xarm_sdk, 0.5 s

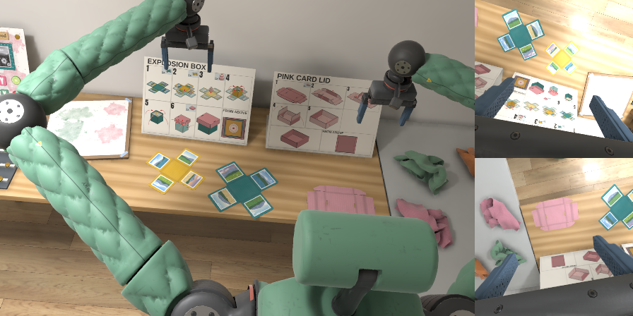R 660 -218 454, 0 0 -100, 0 100 0, 110. L 766 331 516, 0 0 -100, 0 100 0, 110. Base. Camera -265 220 1314, 66 -3 -75, 2 -100 6
right.set_servo_cartesian([659.8, -217.8, 454.1, 179.9, -0.1, 180.0])
right.set_gripper_position(850)
left.set_servo_cartesian([766.4, 330.6, 516.3, 179.8, -0.1, 180.0])
left.set_gripper_position(850)
base.move(0.0, 0.0, 0.0)

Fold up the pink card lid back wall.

right.set_servo_cartesian([663.5, -214.1, 452.9, 180.1, -0.3, 180.0])
left.set_servo_cartesian([770.2, 334.7, 513.0, 180.0, -0.3, 180.0])
base.move(-21.4, -10.6, -1.2)
